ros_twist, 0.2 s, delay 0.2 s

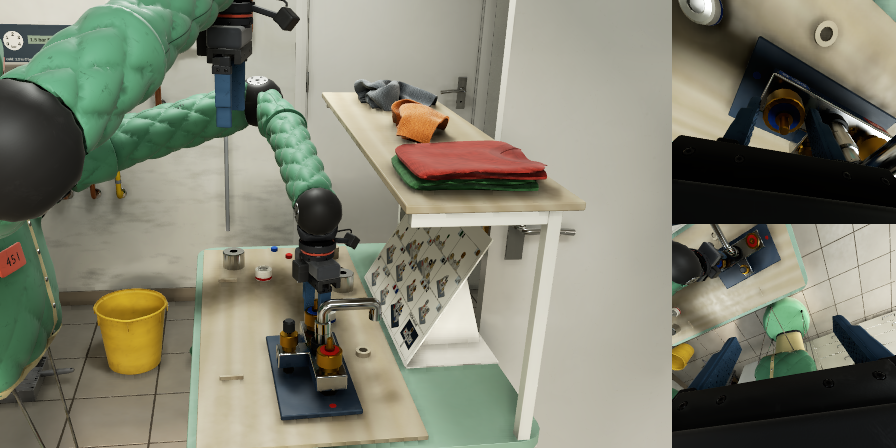R 538 -97 1376, 0 0 -100, 0 -100 0, 110. L 658 125 940, 0 0 -100, 47 -89 0, 54. Camera 712 -1147 1593, -2 94 -35, 100 3 3

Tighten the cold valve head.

right_twist: {linear: {x: 0.000, y: 0.000, z: 0.000}, angular: {x: 0.00, y: 0.00, z: 0.00}}
right_gripper: {position: 0.110}
left_twist: {linear: {x: 0.001, y: -0.002, z: 0.000}, angular: {x: 0.00, y: 0.01, z: 2.01}}
left_gripper: {position: 0.054}
